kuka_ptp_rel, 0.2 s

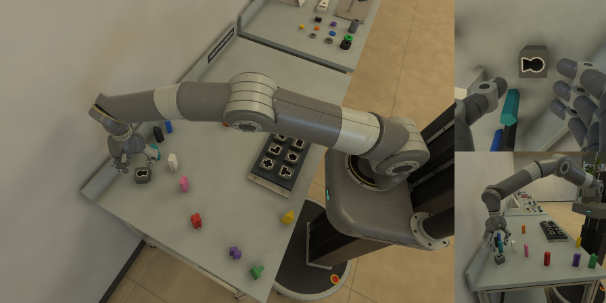R joints -11 65 -19 54 -2 74 -40, 791 27 123, 0 0 -100, 98 22 0, 58, tips 0 -41 176, 30 40 178, 0 40 178, -30 39 178. Torso joints 882. Base. Camera 417 410 927, 7 -52 -85, -98 -19 3

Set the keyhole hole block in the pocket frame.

PTP_REL {A1 0.24, A2 1.11, A3 1.07, A4 1.19, A5 1.58, A6 -4.68, A7 0.03}
GRIP(64.6)
SET_thumb({thumb_x 0.0, thumb_y -1.8, thumb_z 0.0})
SET_index({index_x 0.0, index_y 1.6, index_z 0.0})
SET_middle({middle_x 0.0, middle_y 2.4, middle_z 0.0})
SET_ring({ring_x 0.0, ring_y 1.9, ring_z 0.0})
